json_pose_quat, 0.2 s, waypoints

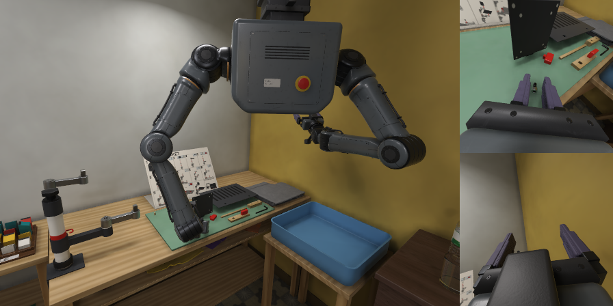R 376 -237 1286, 92 8 39, 6 -100 6, 94. L 105 276 803, 87 -12 -47, -14 -99 0, 26. Base. Camera -833 189 1394, 96 -3 -26, -3 -100 2
{"right": {"position": [0.376, -0.237, 1.286], "rotation": [0.008, -0.551, -0.041, -0.833], "gripper": 0.094}, "left": {"position": [0.105, 0.276, 0.803], "rotation": [0.036, 0.855, -0.059, 0.514], "gripper": 0.026}, "base": [0.000, 0.000, 0.000]}

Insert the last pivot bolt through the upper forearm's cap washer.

{"left": {"position": [0.106, 0.276, 0.789], "rotation": [0.036, 0.856, -0.059, 0.512]}}
